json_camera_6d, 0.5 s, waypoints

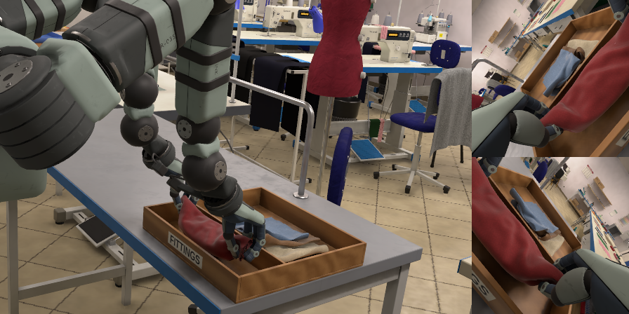R 5 169 1075, -8 95 31, 78 -14 61, 0, tips 13 35 103, 18 48 105, 3 48 105, -11 44 102. L -106 106 1228, -8 95 30, -83 11 -55, 0, tips 13 -35 104, 17 -47 106, 3 -47 105, -11 -42 102. Base. Camera 1354, 9 -95 -30
{"right": {"position": [0.005, 0.169, 1.075], "rotation": [-0.621, -0.286, 0.730, 0.780, -0.136, 0.610], "gripper": 0.000, "thumb": [0.013, 0.035, 0.103], "index": [0.018, 0.048, 0.105], "middle": [0.003, 0.048, 0.105], "ring": [-0.011, 0.044, 0.102]}, "left": {"position": [-0.106, 0.106, 1.228], "rotation": [0.553, 0.293, -0.780, -0.830, 0.107, -0.548], "gripper": 0.000, "thumb": [0.013, -0.035, 0.104], "index": [0.017, -0.047, 0.106], "middle": [0.003, -0.047, 0.105], "ring": [-0.011, -0.042, 0.102]}, "base": [0.000, 0.000, 0.000]}

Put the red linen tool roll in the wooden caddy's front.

{"right": {"position": [0.003, 0.182, 1.078], "rotation": [-0.621, -0.286, 0.730, 0.781, -0.136, 0.610], "gripper": 0.000, "thumb": [0.014, 0.044, 0.100], "index": [0.017, 0.042, 0.102], "middle": [0.003, 0.046, 0.104], "ring": [-0.011, 0.044, 0.102]}, "left": {"position": [-0.108, 0.119, 1.231], "rotation": [0.553, 0.293, -0.780, -0.830, 0.108, -0.548], "gripper": 0.000, "thumb": [0.014, -0.046, 0.099], "index": [0.017, -0.039, 0.103], "middle": [0.003, -0.044, 0.104], "ring": [-0.011, -0.043, 0.102]}, "base": [0.000, 0.000, 0.000]}
